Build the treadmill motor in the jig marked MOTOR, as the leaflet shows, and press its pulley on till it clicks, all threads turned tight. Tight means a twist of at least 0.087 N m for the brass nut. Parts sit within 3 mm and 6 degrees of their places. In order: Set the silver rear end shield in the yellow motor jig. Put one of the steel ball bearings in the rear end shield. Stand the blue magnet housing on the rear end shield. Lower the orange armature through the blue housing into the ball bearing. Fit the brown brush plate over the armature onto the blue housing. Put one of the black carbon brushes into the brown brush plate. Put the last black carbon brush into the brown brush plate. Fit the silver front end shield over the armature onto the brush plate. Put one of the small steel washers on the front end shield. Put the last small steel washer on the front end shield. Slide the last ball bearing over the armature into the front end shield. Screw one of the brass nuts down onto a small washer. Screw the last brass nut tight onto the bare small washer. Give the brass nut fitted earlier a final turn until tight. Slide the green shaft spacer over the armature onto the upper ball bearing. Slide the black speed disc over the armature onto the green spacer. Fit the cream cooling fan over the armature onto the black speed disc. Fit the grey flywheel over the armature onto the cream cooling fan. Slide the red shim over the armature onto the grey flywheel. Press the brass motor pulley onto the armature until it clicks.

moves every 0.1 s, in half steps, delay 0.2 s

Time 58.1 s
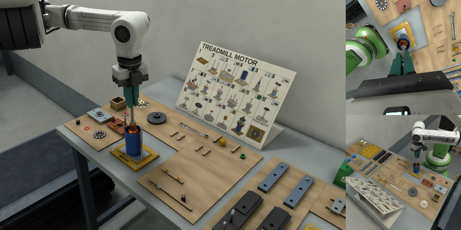C533 R473622448500600500584500554009e397564481

R500500500500500500511
hold
hold
hold
hold
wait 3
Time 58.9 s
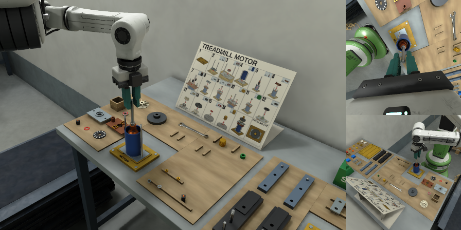C533 R473623448500600500584500554020e397564481

R500478500
R498452501
R497434509502498499500
R492440521501496502540
R485500540501490502540
R479568556500486500540
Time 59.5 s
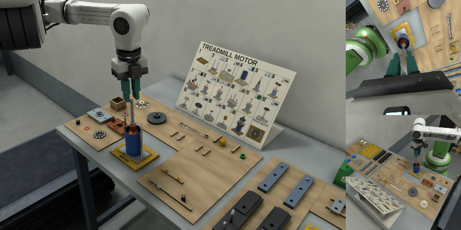C533 R473615449500600500584500554020e397560482

R475606564500486500540
R474610566500486500540e453546468
R473610564502484499539
R475608564502484499500
R476604561500486500500
